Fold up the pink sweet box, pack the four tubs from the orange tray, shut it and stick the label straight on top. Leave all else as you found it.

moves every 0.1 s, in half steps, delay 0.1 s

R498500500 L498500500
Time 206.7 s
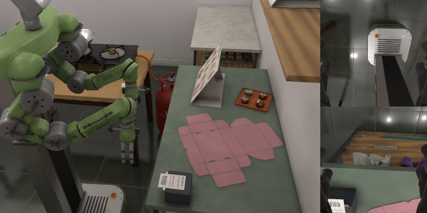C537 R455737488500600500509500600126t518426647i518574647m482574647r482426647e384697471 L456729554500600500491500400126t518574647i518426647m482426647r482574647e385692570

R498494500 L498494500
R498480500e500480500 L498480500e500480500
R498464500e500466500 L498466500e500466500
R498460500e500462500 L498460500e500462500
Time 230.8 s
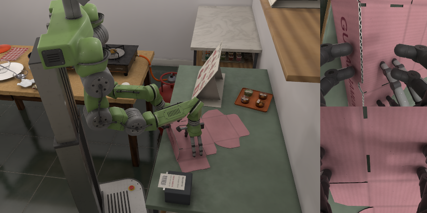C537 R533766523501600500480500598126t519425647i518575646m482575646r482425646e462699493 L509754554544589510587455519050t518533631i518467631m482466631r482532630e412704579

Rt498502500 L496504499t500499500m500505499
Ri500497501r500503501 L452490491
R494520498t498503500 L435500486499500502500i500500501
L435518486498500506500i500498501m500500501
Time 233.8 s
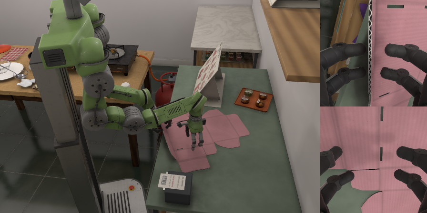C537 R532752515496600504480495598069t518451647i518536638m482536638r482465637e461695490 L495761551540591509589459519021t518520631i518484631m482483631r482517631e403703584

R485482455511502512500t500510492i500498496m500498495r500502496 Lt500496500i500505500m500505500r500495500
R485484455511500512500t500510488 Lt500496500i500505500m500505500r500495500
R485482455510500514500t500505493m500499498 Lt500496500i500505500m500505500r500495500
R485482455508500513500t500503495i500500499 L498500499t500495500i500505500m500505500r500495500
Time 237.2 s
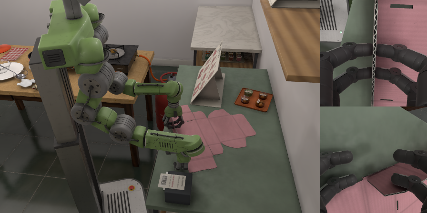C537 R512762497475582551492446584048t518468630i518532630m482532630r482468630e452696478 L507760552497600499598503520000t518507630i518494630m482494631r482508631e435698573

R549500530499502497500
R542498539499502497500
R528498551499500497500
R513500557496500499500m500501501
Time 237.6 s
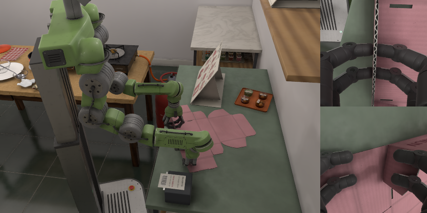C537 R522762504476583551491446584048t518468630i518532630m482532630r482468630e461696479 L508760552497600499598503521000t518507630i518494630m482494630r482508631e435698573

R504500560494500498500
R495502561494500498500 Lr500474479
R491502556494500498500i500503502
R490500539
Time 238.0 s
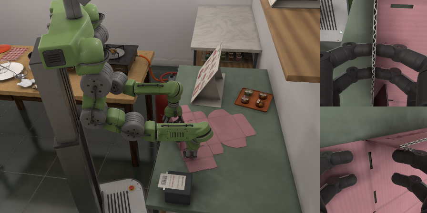C537 R523762517476585548490449585047t518468630i518531630m482533631r482468630e462696482 L507760552497600499598503521000t518507630i518494630m482493631r482508631e435698573

R504498489
R521496440504502499500
R545492424509502497500
R567488435509500492500
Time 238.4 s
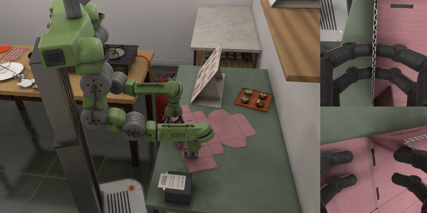C537 R526762511477584549491448585049t518468630i518533631m482533631r482468630e463696482 L507760552497600499598503521000t518507630i518494630m482494631r482508631e435698573

R592486462507500485500
R609488488507500479500i500499499
R614496505504500482500
R606508511501502490500
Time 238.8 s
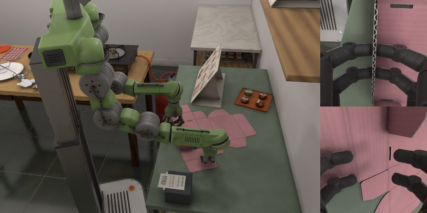C537 R547760505485582555485443581048t518468630i518532631m482533631r482468630e478692478 L507760552497600499598503521000t518507630i518494630m482494631r482508631e435698573

R587516515500502494500
R564522516
R534514511
R511504506
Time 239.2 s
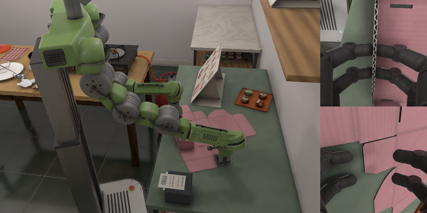C537 R564763507487582556483443580048t518468630i518532630m482533631r482468630e499684477 L507760552497600499598503521000t518507630i518494630m482494630r482508631e435698573

hold
hold
hold
hold
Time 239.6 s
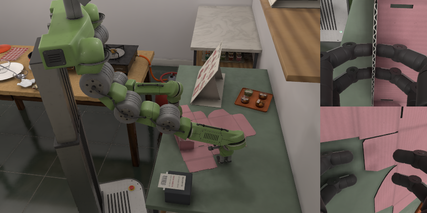C537 R565764508489583555483444581048t518468630i518532630m482533631r482468630e500683477 L507760552497600499598503521000t518507630i518494630m482494631r482508631e435698573

L494504505494500500500i500524483r500474478
L494500506488500498500
L495496509487500496500
Rt500500501 L495496509487500496500
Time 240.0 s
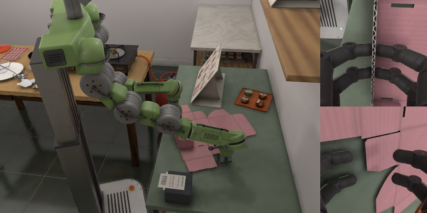C537 R565764508489583555483444581047t518468630i518532630m482533631r482468630e500683478 L507759552498600494598503520000t518507630i518494630m482494631r482508631e433698573

L496494507486500498500
R496498505 L496494507486500498500t500487490r500474476
R493498523 L496498505489500496500
R489498543
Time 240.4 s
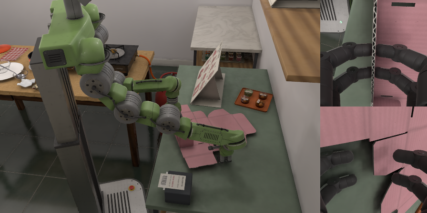C537 R565764508489583555483444581047t518468631i518532630m482533631r482468630e500683478 L507758554500599486598503520000t518507630i518494630m482494632r482508631e431698575

R486500550 Lt500487491i500523484
R486496550 L497502501497500501500
R489480543498500499500 L498504499502500501500
R490462537496500499500 L497508495508500502500
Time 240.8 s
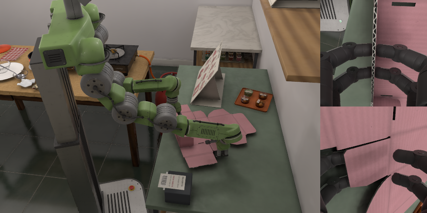C537 R562763519489583555483444581047t518468631i518532630m482533631r482468631e497686482 L507758554499599486598503520000t518508629i518494630m482494632r482508631e431698575

R490456539496500499500 L498510493510500503500
R489462543496500499500 L498508493512500502500
R489472549494500498500t500500499 L498508493512500502500
R487482555492500498500 L498508493512500502500
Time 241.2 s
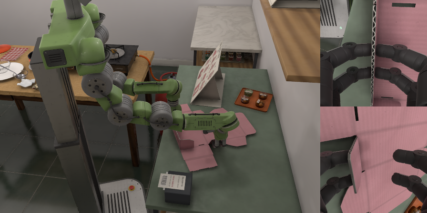C537 R561755527490585551483448583048t518467631i518532630m482533631r482467631e492686487 L507760553498600495598503521000t518507630i518494630m482494631r482508631e433698574

R486498556490500499500t500501499
R487510555490500499500
R491520549492500498500
R490528543494500498500 L498506499
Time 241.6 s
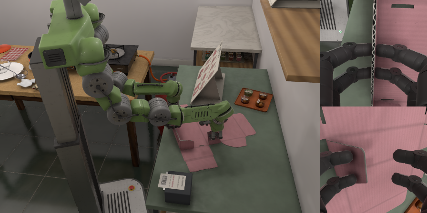C537 R558756539491589545482454587048t518467630i518532630m482533631r482468631e490686493 L507760552498600499598503521000t518508630i518494631m482494631r482508630e434698573

R491534535t500501500
R492528525
R496488507
R501442490e492498493 Le503500499
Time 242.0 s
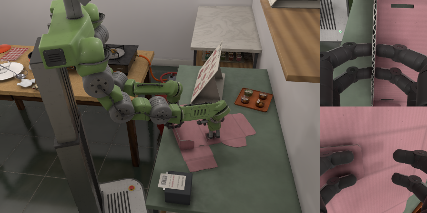C537 R557761546491590543482456588047t518469630i518532630m482533631r482468630e490687498 L507760552498600499598503521000t518507630i518494631m482494631r482508630e434698573

R503418470504500501500t500499500e493492481
R503418451510500503500 Le504504499
R499436418518500504500
R491456390522498505500
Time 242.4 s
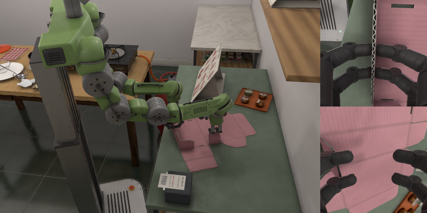C537 R558745538491588547483452586048t518468630i518532630m482533631r482468630e488686494 L507760552498600499598503521000t518507630i518494631m482494631r482508630e434697573

R483478377521498507500
R477496375521498507500
R474508378521500507500
R472510378520500504500
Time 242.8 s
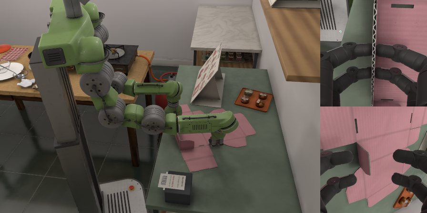C537 R554741512488579561484438577048t518468630i518532630m482533631r482468630e485686480 L507760552498600499598503521000t518508630i518494631m482494631r482508630e434698573

R469514379520498504500 Lt500487491i500523484r500473475
R466518382522498505500
R461530393523500505500
R454546408522500505500
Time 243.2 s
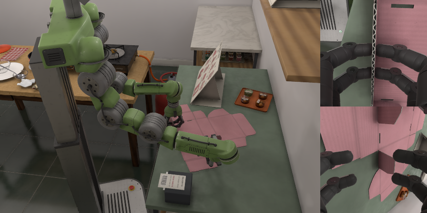C537 R547745487486567573486426566048t518468630i518532630m482533631r482468630e484686467 L507760552498600499598503521000t518507630i518494631m482494631r482508630e434698573

R457556432517500505500
R467556458511500504500
R483536482
R493512496500500500500
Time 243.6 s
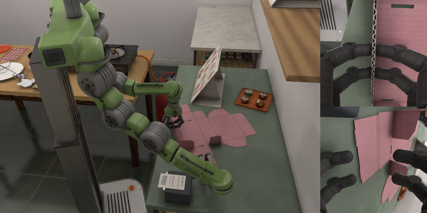C537 R539756474484557581489418556048t518468630i518532630m482533631r482468630e487687456 L507760552498600499598503521000t518507630i518494631m482494631r482508630e434698573

hold
hold
L497494503494502500500
L496480507485502500500
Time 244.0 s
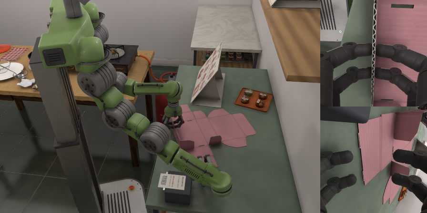C537 R539757474484557581489418556048t518468630i518532630m482533631r482468630e487688455 L507760552497600499598503521000t518507630i518494631m482494631r482508630e434698573

L497468510482500496500
L494464511482500496500
L494466513482500496500
L495468515482500496500
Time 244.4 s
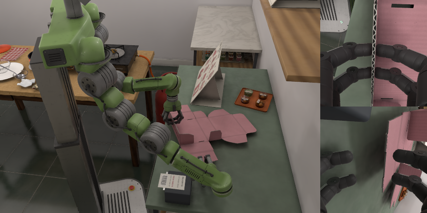C537 R539757474484557581489418556048t518468630i518532630m482533631r482468630e487688455 L507753554500599486598503520000t518508630i518494631m482494631r482508631e431697575

L495468515482500496500
R498498506 L496470513484500497500
R493500529 L497482510490500499500
R487502555
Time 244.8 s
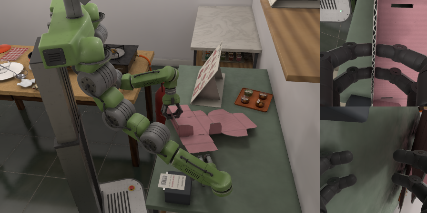C537 R539757475484557580489418556048t518468630i518532630m482533631r482468630e487688455 L506747556502597475598503520000t518508630i518494631m482494631r482508631e428696577

R483504568
R482502570 L497502501
R484496564m500499499 L499512496506500502500
R488490557e474514529 L500524487513500504500
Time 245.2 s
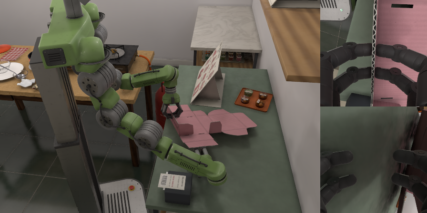C537 R536757489484558580488418556048t518468630i518532630m482533631r482468630e480692463 L506747556502597475598503520000t518508630i518494631m482494631r482508630e428695577

R487486553e474514528 L500530485516500503500
R487482553e475510526 L502532488516502503500
R487476555 L501532490518502504500
R486472556504500501500 L499532491518500504500
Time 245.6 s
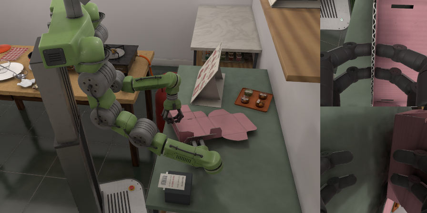C537 R534754500484557580489418556048t518468630i518531630m482531630r482468630e473695470 L507754554499599486598504520000t518507630i518494631m482494631r482508630e431697575

R486470556508498501500 L498532493518500504500
R486472556512498502500i500501501m500501501 L498528493516500503500
R486476556511500504500m500502501 L497518495510500501500
R487480555i500502501
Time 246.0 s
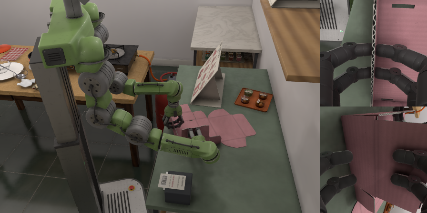C537 R531748513483553583489415551048t518468630i518531631m482531630r482468630e469695474 L507760552497600499598503521000t518507630i518494631m482494631r482508630e434698573

R490496545496500499500
R493508527487500496500
R502488486489500496500
R511458447494500498500
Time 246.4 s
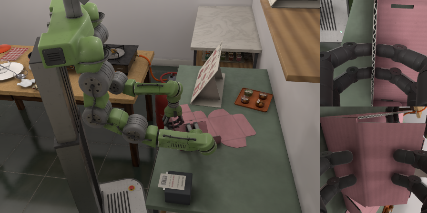C537 R529747520483556581488417555048t518468630i518532631m482532631r482468630e465696478 L507760552497600500598503521000t518507630i518494631m482494631r482508630e434698573

R514434431492500499500 Lt501487492
R512420435482500496500i500501500m500499500
R507408458472500495500m500499500
R498408487465494491500
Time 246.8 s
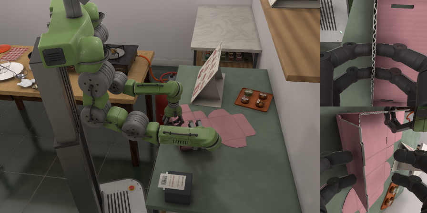C537 R532733506486564575487424563049t518467630i518533631m482532631r482468631e466689475 L507760552497600500598503521000t519508631i518494631m482494631r482508630e434698573

R479448521469466480500i500499500
R462496547476438471500
R455520557479426468500 L498508499
R453524556479422466500
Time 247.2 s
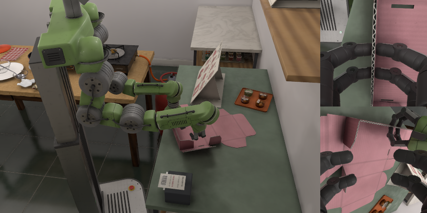C537 R527725512480582554454443569049t518468630i518532631m482532631r482468631e463683480 L507760552497600500598503521000t519507631i518494631m482494631r482508630e435698573

R455530549482422465500e474514529
R461538542486422464500e469514524
R469544538489424463500
R472548535491424463500
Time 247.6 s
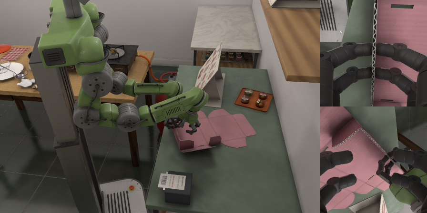C537 R518733522479593530411469533048t518468630i518532631m482532631r482468631e458687486 L507760552497600500598503521000t519507631i518494631m482494631r482508630e435698573

R473548531491424463500
R474552529492428466500
R482560517497454478500
R492564506499484491500
